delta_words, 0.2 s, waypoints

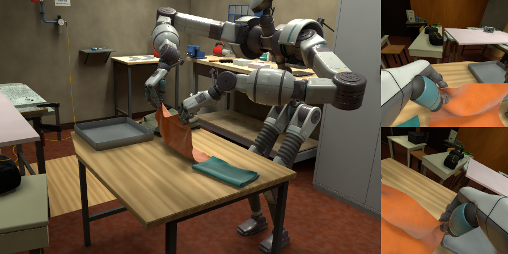R -144 445 1715, 15 99 -6, -80 9 -59, 0, tips 19 51 153, 31 62 155, 5 63 156. L -6 454 1507, -27 81 52, 82 -9 56, 0, tips 23 -54 151, 32 -71 155, 7 -64 152. Base. Camera 1372, 1 31 95, 100 -3 0

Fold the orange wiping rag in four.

R left 18 down 17 near 12 tipright 1t506532486i497478490m502487493 L left 18 down 16 near 12 tipaway 0t502477489i497521490m500505498
